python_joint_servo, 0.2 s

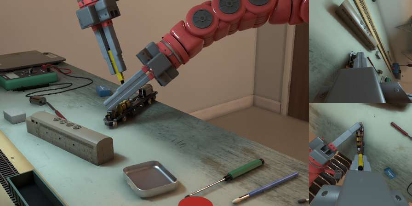R joints -13 31 22 -7 9 -27 -57, 596 -255 948, -16 29 -94, 38 -86 -33, 10. L joints -28 9 -10 15 -48 -13 111, 654 -185 899, 79 -22 -57, 44 -45 78, 0. Torso joints 831. Camera 991 447 1140, -54 -78 -32, -82 58 -3
right.servo_j([-0.226, 0.535, 0.376, -0.117, 0.151, -0.473, -0.987])
right.gripper.move(0.010)
left.servo_j([-0.497, 0.156, -0.166, 0.255, -0.839, -0.219, 1.929])
left.gripper.move(0.000)
torso.move(0.831)

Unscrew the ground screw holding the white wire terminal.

right.servo_j([-0.231, 0.531, 0.379, -0.112, 0.157, -0.477, -0.899])
right.gripper.move(0.001)
left.servo_j([-0.495, 0.157, -0.166, 0.253, -0.837, -0.219, 1.929])
